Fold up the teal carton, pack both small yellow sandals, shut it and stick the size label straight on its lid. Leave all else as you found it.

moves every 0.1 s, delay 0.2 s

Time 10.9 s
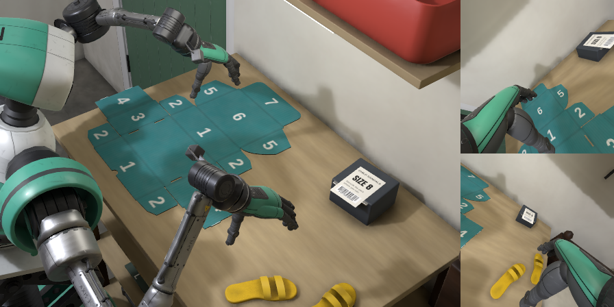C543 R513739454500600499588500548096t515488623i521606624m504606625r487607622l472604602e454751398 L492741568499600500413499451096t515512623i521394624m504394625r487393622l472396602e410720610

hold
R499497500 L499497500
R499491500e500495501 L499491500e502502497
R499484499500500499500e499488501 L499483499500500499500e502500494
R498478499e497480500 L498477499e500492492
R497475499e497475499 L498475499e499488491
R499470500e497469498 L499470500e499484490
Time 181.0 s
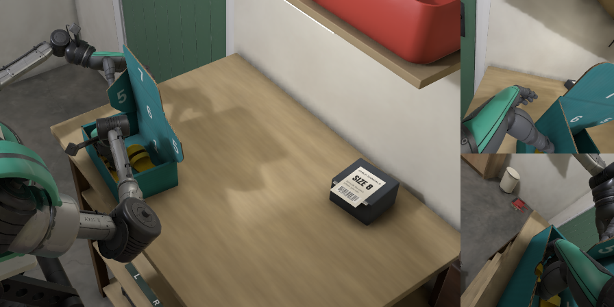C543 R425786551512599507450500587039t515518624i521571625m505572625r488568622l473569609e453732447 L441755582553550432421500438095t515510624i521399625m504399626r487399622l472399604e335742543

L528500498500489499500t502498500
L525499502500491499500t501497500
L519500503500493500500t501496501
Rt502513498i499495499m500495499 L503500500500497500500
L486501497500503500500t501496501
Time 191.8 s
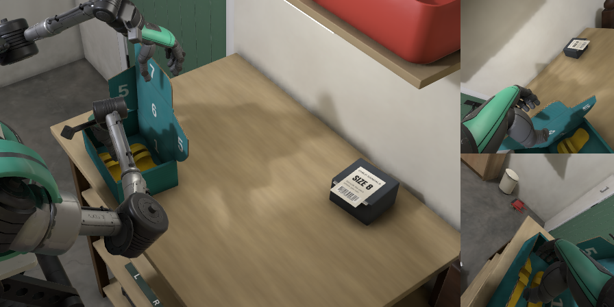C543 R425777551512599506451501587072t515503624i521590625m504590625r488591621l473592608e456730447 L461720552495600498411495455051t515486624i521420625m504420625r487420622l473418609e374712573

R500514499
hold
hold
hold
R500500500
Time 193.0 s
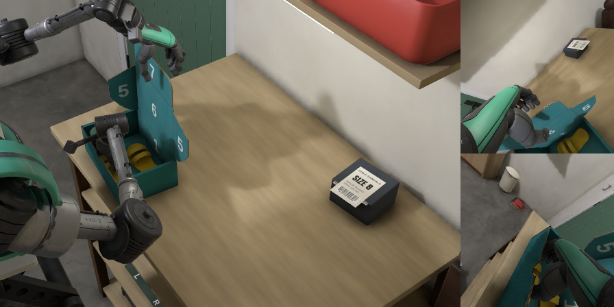C543 R425784551512599506451500587056t515511624i521581625m504583625r488583621l473584609e454732446 L461720552495600498411495455051t515486624i521420625m504420625r487420622l473418609e374712573

Rt500504500i500495500m500495500r500495500l499496500
Rt500504500i500495500m499495500r500495500l500495500
Rt500504500i500495500m499495500r500495500l500495500
Rt500499500i500501500m500495500r500495500l500495500
Ri500501500m500495500r500495500l500495500
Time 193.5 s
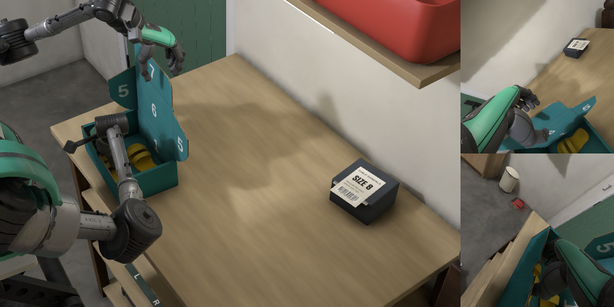C543 R425784551512599506451500587045t515516624i521575625m504575625r488576621l473577609e454732446 L461720552495600498411495455051t515486624i521420625m504420625r487420622l473418609e374712573

Rt500502500i500498500m501500500r500495500
Rt501508499i500496499m500500499
Rt501513499i500494499m500499499
Rt501513498i500494499m500497499
Ri500493499m500496499l500499500
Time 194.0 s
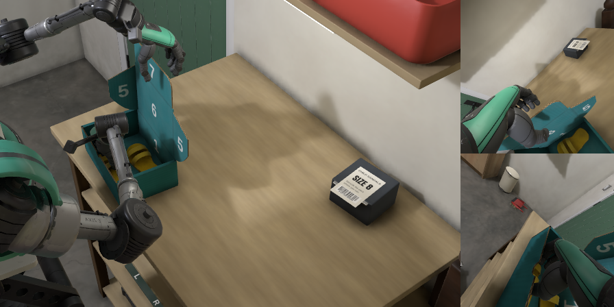C543 R425784551512599506451500587042t515517624i521575625m504573625r488569621l473571609e454732446 L461720552495600498411495455051t515486624i521420625m504420625r487420622l473418609e374712573

Ri500492499r500499500
Rm500497500l500499500
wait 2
R501500501
R503499501
R504499502
R505499503
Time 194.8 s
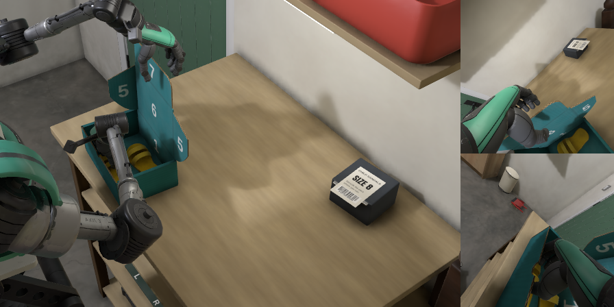C543 R425783551512599507451500587040t515518624i521574625m504572625r488568621l473570609e454732447 L461720552495600498411495455051t515486624i521420625m504420625r487420622l473418609e374712573

R504501503
R503502502
R502503500
hold
R501502500
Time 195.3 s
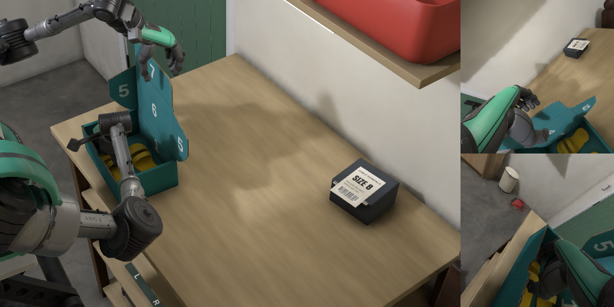C543 R427783552512599507451500587039t515518624i522573625m504572626r488568621l473570609e454732447 L461720552495600498411495455051t515486624i521420625m504420625r487420622l473418609e374712573

hold
R500500500500500500500
hold
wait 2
R500500500500500500500
Rt501512498m500494498r500498500l500498500
